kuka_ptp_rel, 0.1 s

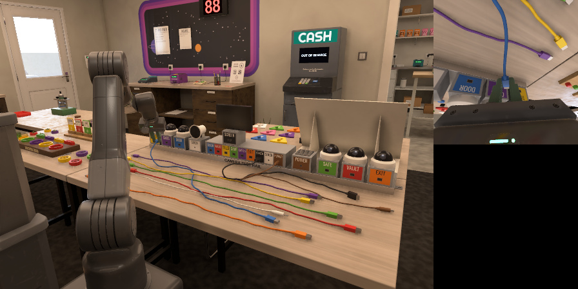R joints -42 44 63 -7 44 14, 640 407 85, 43 26 -87, -52 85 0, 14. Torso joints 299. Base. Camera -304 -561 453, 80 53 -29, 55 -84 -3

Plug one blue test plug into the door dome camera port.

PTP_REL {A1 0.15, A2 -0.19, A3 1.49, A4 -4.11, A5 0.38, A6 8.48}
GRIP(0.0)
